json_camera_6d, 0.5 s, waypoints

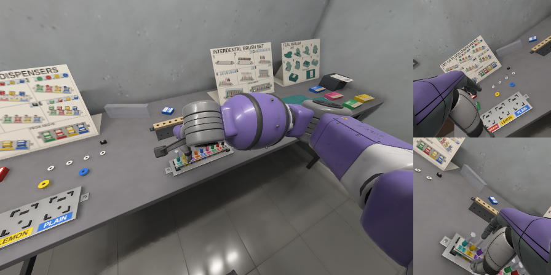R -69 47 443, -3 69 72, -42 -67 62, 28, tips 15 19 124, 15 80 125, 7 44 74, -10 41 66. L -439 81 88, 0 71 70, 43 63 -64, 96, tips 15 12 123, 21 -106 124, 4 -106 125, -13 -107 122. Base. Head -25 45. Camera 442, 0 -71 -70
{"right": {"position": [-0.069, 0.047, 0.443], "rotation": [-0.907, 0.285, -0.310, -0.420, -0.667, 0.616], "gripper": 0.028, "thumb": [0.015, 0.019, 0.124], "index": [0.015, 0.080, 0.125], "middle": [0.007, 0.044, 0.074], "ring": [-0.010, 0.041, 0.066]}, "left": {"position": [-0.439, 0.081, 0.088], "rotation": [0.903, -0.302, 0.306, 0.430, 0.633, -0.643], "gripper": 0.096, "thumb": [0.015, 0.012, 0.123], "index": [0.021, -0.106, 0.124], "middle": [0.004, -0.106, 0.125], "ring": [-0.013, -0.107, 0.122]}, "base": [0.000, 0.000, 0.000], "head": [-0.445, 0.778]}

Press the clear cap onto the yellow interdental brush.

{"right": {"position": [-0.070, 0.042, 0.438], "rotation": [-0.908, 0.292, -0.301, -0.419, -0.635, 0.649], "gripper": 0.024, "thumb": [0.015, 0.018, 0.124], "index": [0.015, 0.071, 0.125], "middle": [0.007, 0.044, 0.074], "ring": [-0.010, 0.041, 0.066]}, "left": {"position": [-0.439, 0.080, 0.090], "rotation": [0.903, -0.302, 0.306, 0.430, 0.632, -0.644], "gripper": 0.096, "thumb": [0.015, 0.012, 0.123], "index": [0.021, -0.106, 0.124], "middle": [0.004, -0.106, 0.125], "ring": [-0.013, -0.107, 0.122]}, "base": [0.000, 0.000, 0.000], "head": [-0.443, 0.777]}
